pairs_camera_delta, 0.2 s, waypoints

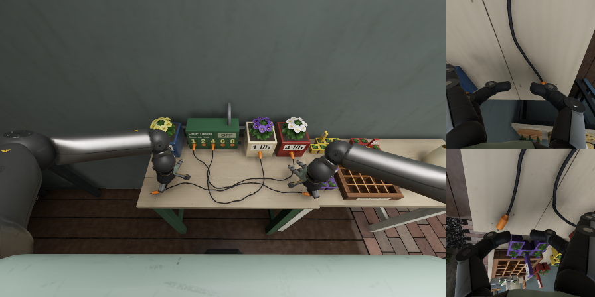R 369 162 776, 20 40 89, -34 -83 45, 29, tips 0 -24 129, 23 100 132, 0 22 130, -23 103 129. L -251 143 790, -22 43 88, -27 84 -48, 29, tips 0 24 129, 23 -103 129, 0 -22 131, -23 -102 129. Base. Head 0 54. Camera 1609, 0 -58 -81

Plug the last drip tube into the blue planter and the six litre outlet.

R: position x=+2 y=+15 z=-7 rotation rx=-2.1 ry=+8.5 rz=+8.8 grip=-1 thumb thumb_x=+0 thumb_y=+0 thumb_z=+0 index index_x=+0 index_y=+4 index_z=-4 middle middle_x=+0 middle_y=+0 middle_z=+0 ring ring_x=+0 ring_y=-1 ring_z=+1 | L: position x=-26 y=+20 z=-10 rotation rx=-1.7 ry=-8.8 rz=-8.8 thumb thumb_x=+0 thumb_y=+0 thumb_z=+0 index index_x=+0 index_y=+1 index_z=+1 middle middle_x=+0 middle_y=-1 middle_z=-1 ring ring_x=+0 ring_y=+0 ring_z=+0 | base forward=+0 left=+0 turn_left=+0.0 | head pan=-0.1 tilt=+0.0
